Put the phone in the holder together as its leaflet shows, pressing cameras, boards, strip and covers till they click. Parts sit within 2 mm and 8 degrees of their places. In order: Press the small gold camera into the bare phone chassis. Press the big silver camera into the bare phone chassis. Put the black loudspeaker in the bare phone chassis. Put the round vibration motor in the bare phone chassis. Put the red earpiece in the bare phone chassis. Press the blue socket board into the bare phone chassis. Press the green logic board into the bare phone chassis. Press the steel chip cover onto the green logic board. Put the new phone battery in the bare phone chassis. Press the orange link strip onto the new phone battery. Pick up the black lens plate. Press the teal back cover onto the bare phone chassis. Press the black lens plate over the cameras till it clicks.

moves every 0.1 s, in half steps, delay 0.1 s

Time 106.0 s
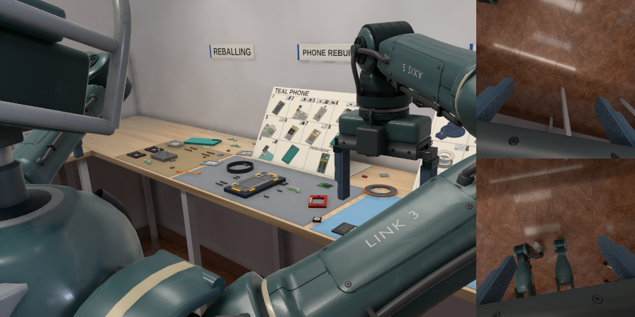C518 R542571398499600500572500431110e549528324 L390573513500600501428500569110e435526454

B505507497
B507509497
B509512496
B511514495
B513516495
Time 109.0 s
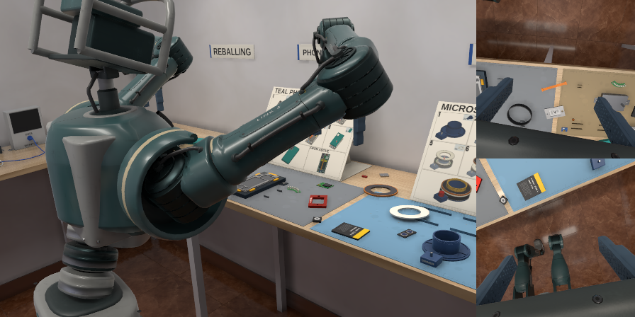C518 R546571488499600500554500416110e537528414 L424573635500600501445500584110e455526567

B530537487
B529537487
B528536487
B527535488
B526534488
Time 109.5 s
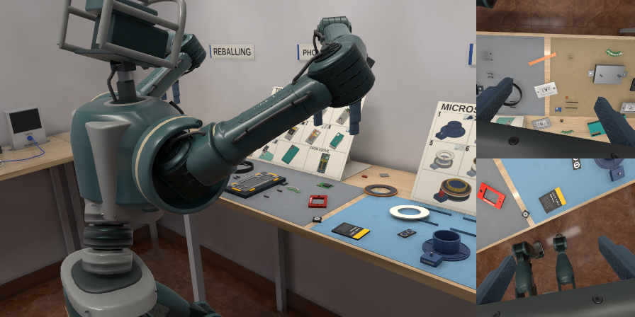C518 R550571506499600500550500414110e537528435 L434573658500600501449500586110e463526591

B525532488
B524531489
B523530490
B522528490
B521526491
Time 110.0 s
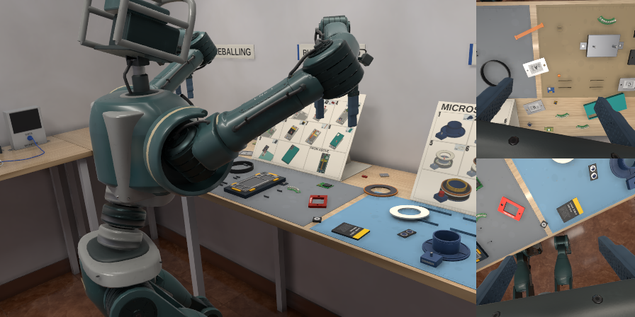C518 R554571525499600500546500411110e537528453 L446573683500600501454500589110e470526612

B519525491
B517523492
B516521492
B515519493
B513517494
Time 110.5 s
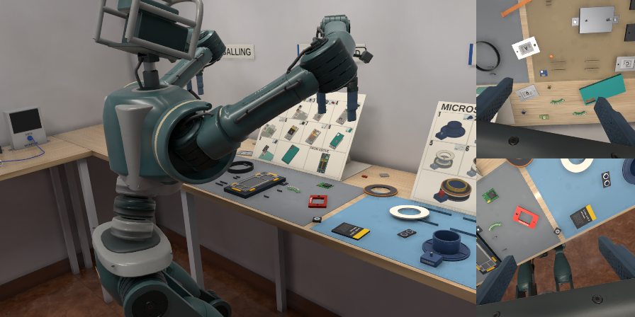C518 R557571538499600500543500410110e539528466 L455573699501600501457500590110e477526627

B512515495
B510513496
B508511496
B506509497
B505506498
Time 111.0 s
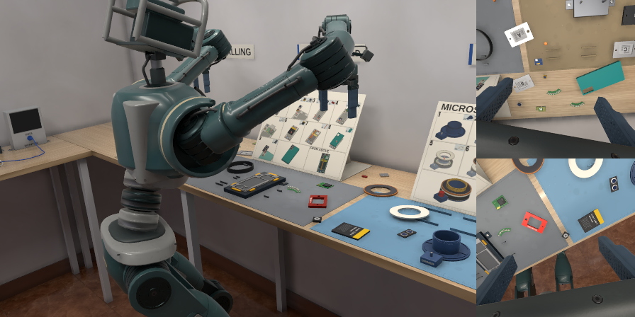C518 R560571545499600500542500409110e539528474 L460573708500600501458500591110e481526636

B503504499
hold
hold
hold
hold
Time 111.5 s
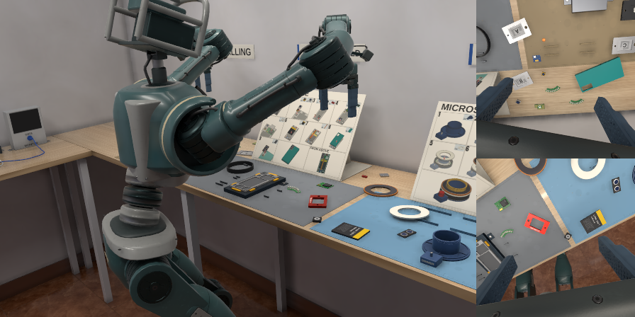C518 R560571547499600500541500409110e540528476 L461573710501600501459500591110e482526638

hold
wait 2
L498500501
L494500501501500502500
L489500501500500504500
L487500502501500506500
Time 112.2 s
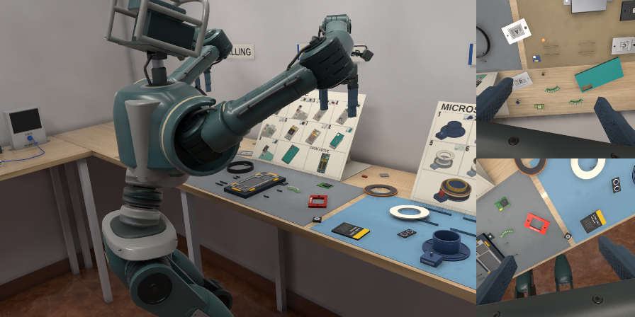C518 R560571547499600500541500409110e540528476 L461573710500600501459499591110e482526638

L483500502500500509500e505514506
L477498503500500509500e507520510
L473498504501502511500e507520510
L470496503500502513500e506518508
L468494502501500515500e507522510
